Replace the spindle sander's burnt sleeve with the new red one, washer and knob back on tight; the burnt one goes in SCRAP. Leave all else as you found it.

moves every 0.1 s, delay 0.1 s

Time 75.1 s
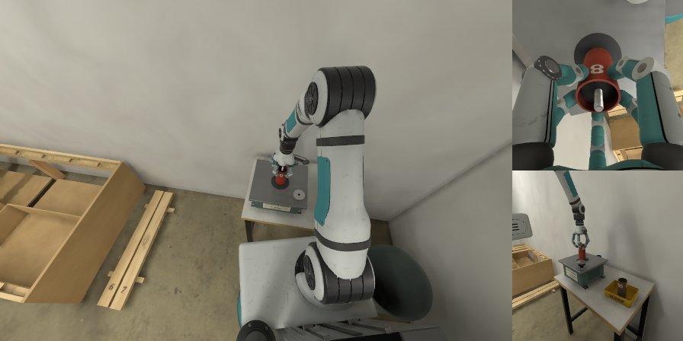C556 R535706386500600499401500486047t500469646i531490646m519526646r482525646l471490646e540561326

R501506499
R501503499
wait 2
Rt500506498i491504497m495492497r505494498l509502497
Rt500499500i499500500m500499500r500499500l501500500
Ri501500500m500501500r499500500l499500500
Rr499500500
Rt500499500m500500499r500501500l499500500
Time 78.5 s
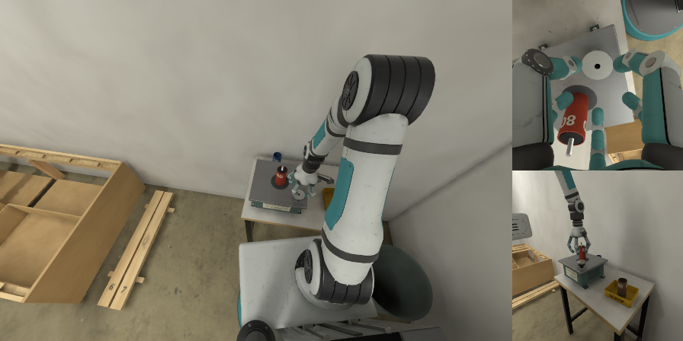C556 R556705360500600500401500486069t500457646i541487646m525535646r475534646l459487647e551551315

hold
hold
hold
R500510499
R500520499
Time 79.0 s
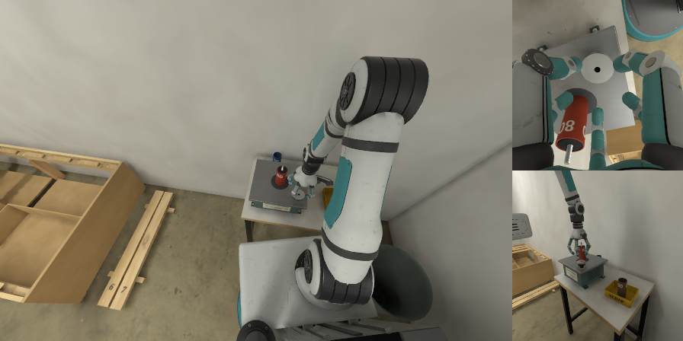C555 R556707361500600500401500486069t500457646i541487646m525535646r475534646l459487647e551553318

R500523499
R501521499
R501518499
R500515499
R500512499
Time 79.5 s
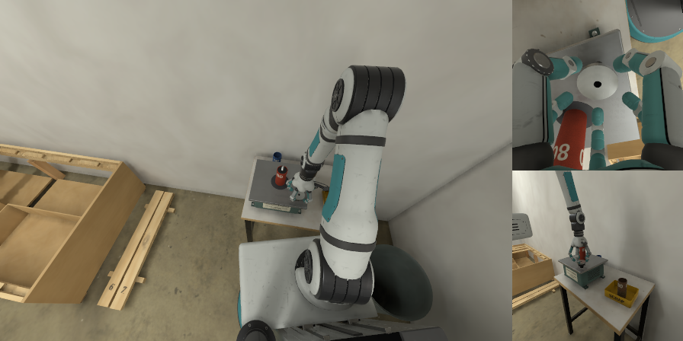C555 R556719360500600500401500486069t500457646i541487646m525535646r475534646l459487647e552561326

R501509499
R501504499
hold
hold
hold
Rt500501500i499500500m500499500r500499500l502500500
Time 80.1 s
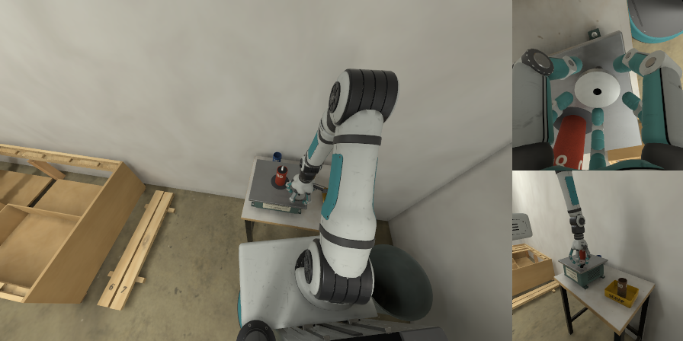C555 R556721360500600500401500486069t500457646i541487646m525535646r475534646l459487647e552562327

Rt500504500i496502500m498497500r502496500l505501500
Rt500508500i493503500m495494500r505494500l508503500
Rt500510500i490503500m494492500r506492500l510503500
Rt500510500i490503500m494491500r506492500l510503500
Rt500504500i496501500m498497500r502496500l505502500
Rt500501499i497501499r502497499l504501498
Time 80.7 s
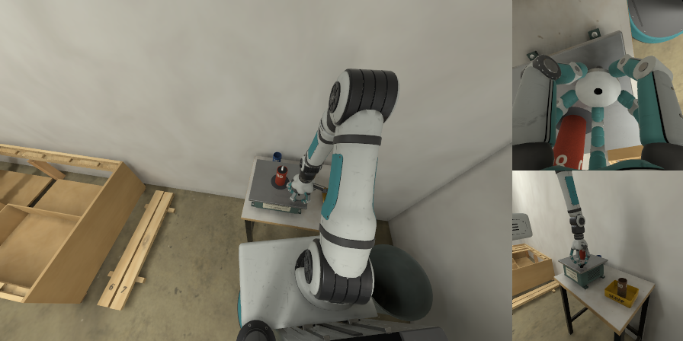C555 R556721361500600500401500486053t500466647i533489647m521529647r480528647l467489648e552562327

Rt500505497i491503496m495493496r506492496l510503495
Rt500510496i485505494m491488494r509487494l515505493
Rt500511496i485505494m491488494r509487494
Rt500510496
R500495499
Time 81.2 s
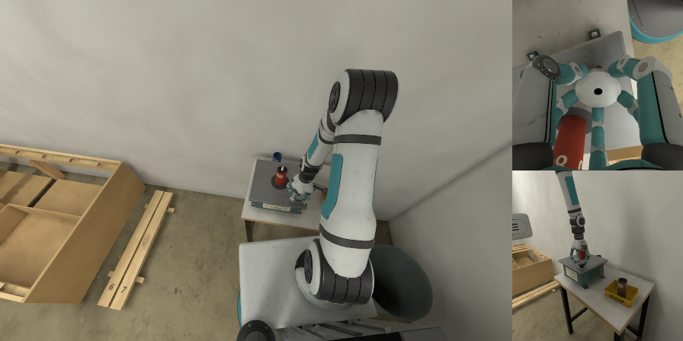C555 R556721360500600500401500486051t500467646i533489646m520528646r480528646l468489646e552562327

R500489499
R501480499l514506494
R501473499
R500467499
R499463500
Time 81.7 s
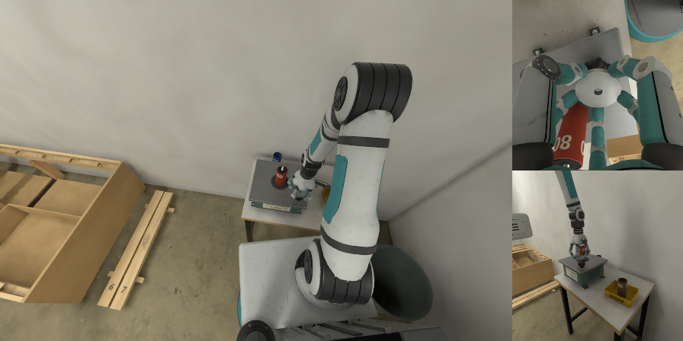C555 R556710360500600500401500486051t500467646i533489646m520528646r480528646l468490646e551554319

R496465505
R492469510
R487475516
R483479521
R479482526
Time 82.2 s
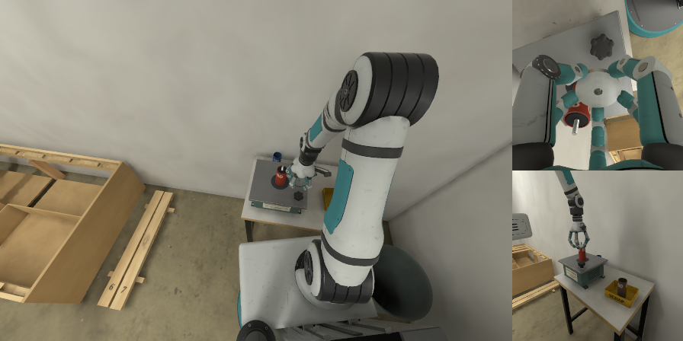C555 R550694368500600500401500486051t500467646i533489646m520528646r480528646l468490646e547547310

R477483528
R477484527
R479486526
R482491522
R486497516
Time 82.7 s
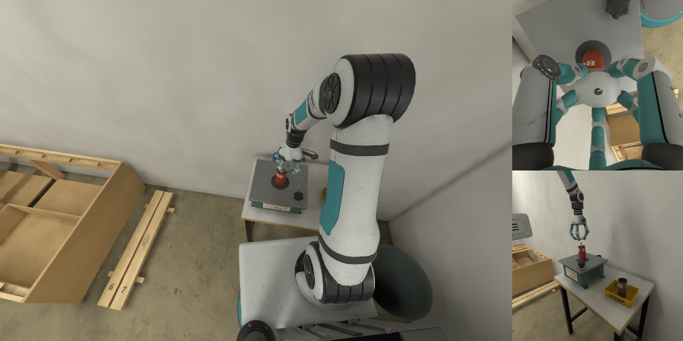C555 R538687383500600500401500486051t500467646i533489646m520528646r480528646l468490646e542550313

R492504510
R497510505t500509497i486506494m493488495r508486494
R500514501
R501514500
R501508499
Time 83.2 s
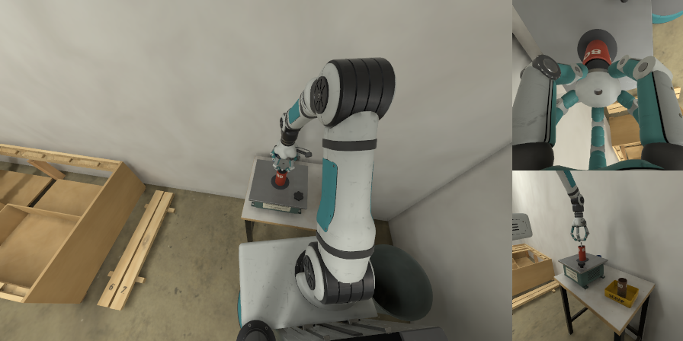C556 R535692386500600500401500486051t500467646i533490646m520528646r480527646l468489646e541554318

hold
hold
hold
R502501499
R502504500
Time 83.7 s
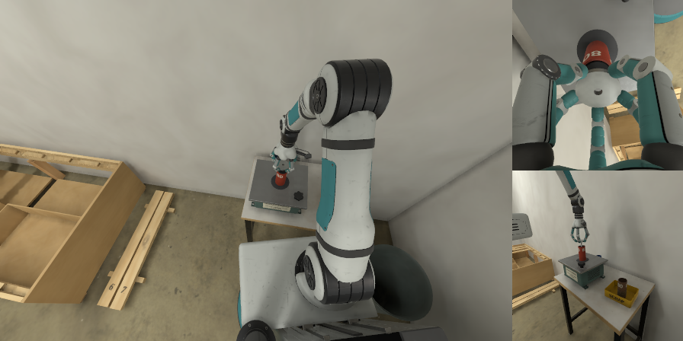C555 R535693386500600500401500486051t500467646i533490646m520528646r480527646l468489646e541554319

R502504500
R501503499
R501502499
hold
R501499499
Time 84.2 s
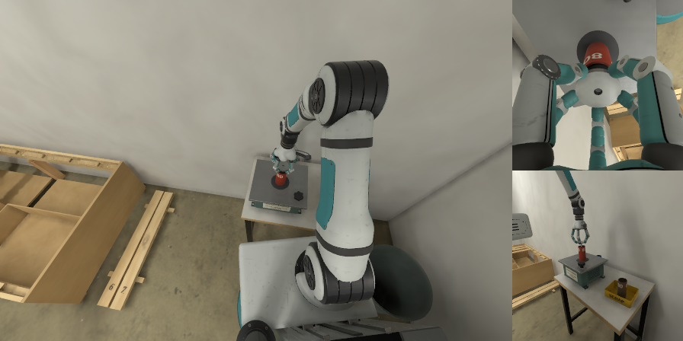C556 R535695386500600500401500486051t500467646i533490646m520528646r480527646l468489646e541555320

hold
R501500499
R501504499
R501509499
R501511499
R501510499
R501508499
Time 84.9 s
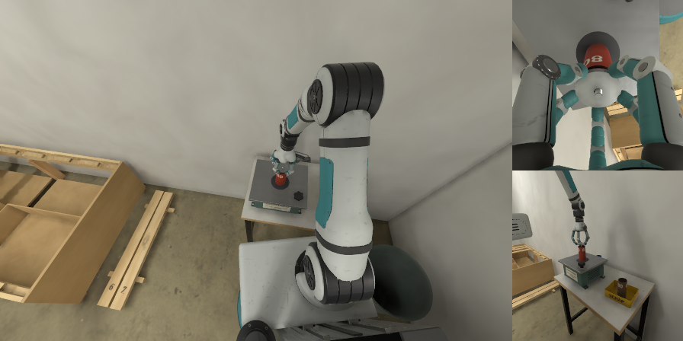C556 R535700386500600500401500486051t500467646i533490646m520528646r480527646l468489646e541558323

R501506499
R501503499
hold
Rr508486493l513506495
hold
Rt500507497i489505495m494491496r506490495l510504496
Rt500502499i496502499m498497499r502496499l503501499
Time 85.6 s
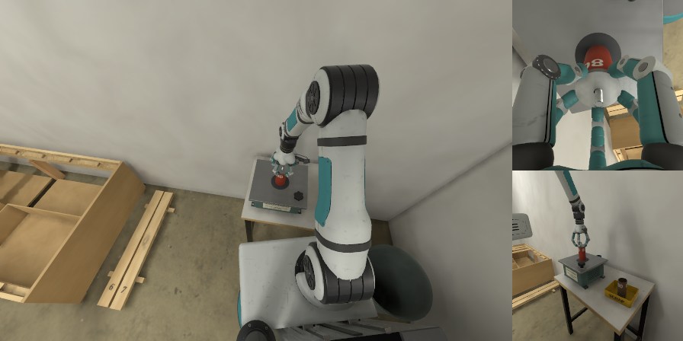C555 R535702386500600500401500486052t500467646i533489646m520528646r480528646l468489646e540559324

Rt500499500i501500500m501500500r500500501l499500500
Rm501500500
Rt500499500i501500500m501501500r500501500
Rt500499500l499500500
Rt500497500i503499500m502502500r498502499l497499500
Rt500495500i505498500m503504500r496505499l494498500
Rr497504500l495499500
Rt500497500m501502500l497499500
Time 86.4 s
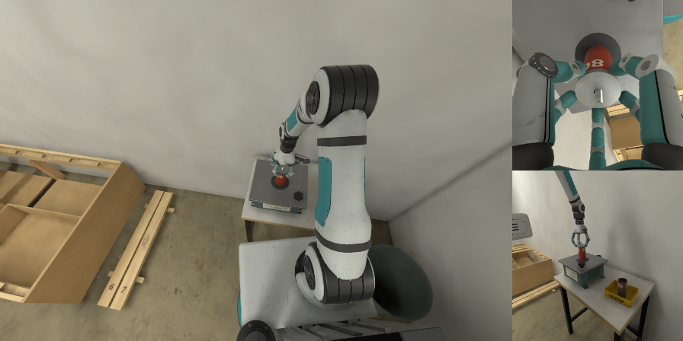C556 R535702386500600500401500486062t500462646i538488647m523532646r477532646l463488647e540559324

R501498499i501500500
R501491499
R501482499500499500500
R501474499500493500500
R501470497500486500500
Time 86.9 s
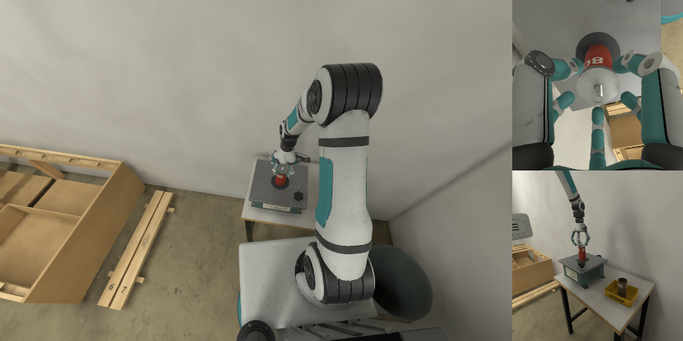C556 R535697386500600500401500484065t500460646i539487647m524533646r476533647l461487647e541555320

R505474493500482500500
R510482488500482500500
R518493480500482500500
R524502472500482500500
R527507468500482500500
